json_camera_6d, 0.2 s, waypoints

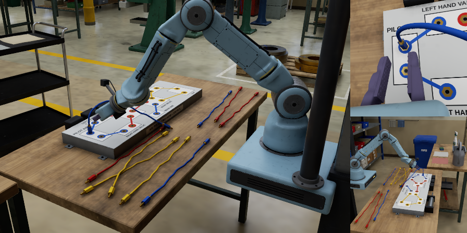R -269 -5 1358, -71 41 57, 43 -38 82, 26. Base. Camera 685, 1 -91 -42
{"arm": {"position": [-0.269, -0.005, 1.358], "rotation": [-0.553, -0.828, -0.093, 0.433, -0.381, 0.817], "gripper": 0.026}, "base": [0.000, 0.000, 0.000]}

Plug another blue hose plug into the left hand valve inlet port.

{"arm": {"position": [-0.227, -0.018, 1.373], "rotation": [-0.662, -0.744, -0.090, 0.343, -0.407, 0.847], "gripper": 0.026}, "base": [0.000, 0.000, 0.000]}
